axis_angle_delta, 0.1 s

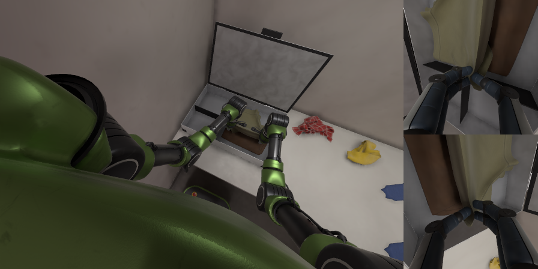R 601 -132 129, 46 -1 -89, 89 -1 46, 1, tips 0 -8 143, 12 11 146, -12 10 146. L 605 68 129, 46 -1 -89, -89 1 -46, 0, tips 0 10 142, 12 -5 145, -12 -4 146. Base. Head 26 64. Camera 90 27 967, 39 19 -90, 44 -90 0

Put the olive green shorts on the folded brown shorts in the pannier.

right position: -1.6 0.0 -2.3; rotation: 0.01 1.00 0.00 2.3; gripper: 0.0; thumb: 0.0 2.3 -1.3; index: 0.0 -2.1 -1.1; middle: 0.0 -2.1 -1.0
left position: -1.6 0.0 -2.2; rotation: 0.01 1.00 0.00 2.3; thumb: 0.0 -2.1 -1.2; index: 0.0 1.7 -0.9; middle: 0.0 2.0 -1.2
base: 0.0 0.0 0.0
